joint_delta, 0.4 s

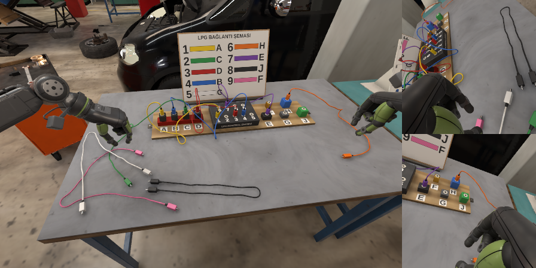R joints 103 81 -93 105 80 -64 41, 494 -395 1038, 3 17 -98, 98 -17 0, 12, tips 15 28 124, 15 66 125, 6 44 74, -10 40 66, -21 39 60. L joints 78 66 -78 93 112 -65 -47, 477 285 945, -3 0 -100, -38 93 1, 11, tips 15 -28 124, 15 -65 126, 6 -43 74, -10 -40 66, -22 -39 59. Torso joints 405. Base. Head 4 45. Camera 103 5 1376, 70 5 -71, 7 -100 0

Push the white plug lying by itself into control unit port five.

R500500500500499500500499t500500500i499501500m500500500r500501500l500500500 L440575507420640365426499t500501500i500500500m500500500r500500499l500500500 B500500500 E499500
